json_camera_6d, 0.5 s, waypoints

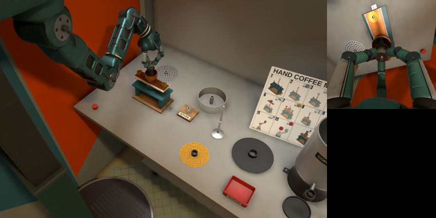R -59 -209 1225, 2 66 75, -100 8 -5, 22, tips 0 -19 152, 17 10 152, -17 10 152. Base. Camera 1774, -2 -66 -75
{"arm": {"position": [-0.059, -0.209, 1.225], "rotation": [0.088, 0.749, -0.656, -0.996, 0.077, -0.046], "gripper": 0.022, "thumb": [0.000, -0.019, 0.152], "index": [0.017, 0.010, 0.152], "middle": [-0.017, 0.010, 0.152]}, "base": [0.000, 0.000, 0.000]}

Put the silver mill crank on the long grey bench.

{"arm": {"position": [-0.072, -0.237, 1.196], "rotation": [0.096, 0.750, -0.654, -0.995, 0.084, -0.050], "gripper": 0.007, "thumb": [0.000, -0.004, 0.145], "index": [0.001, 0.001, 0.143], "middle": [0.002, -0.001, 0.141]}, "base": [0.000, 0.000, 0.000]}
